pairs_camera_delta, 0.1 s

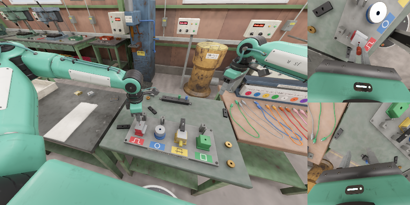R 375 -64 541, -1 72 69, -84 37 -40, 51. L -78 75 524, 0 73 68, 12 68 -73, 15. Base. Camera 558, 0 -73 -69

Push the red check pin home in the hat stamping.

R: position x=-9 y=+0 z=+14 rotation rx=-0.1 ry=-1.5 rz=-1.4 | L: position x=+0 y=+3 z=+2 rotation rx=+0.3 ry=+0.0 rz=+0.0 grip=-15 | base forward=+0 left=+0 turn_left=+0.0
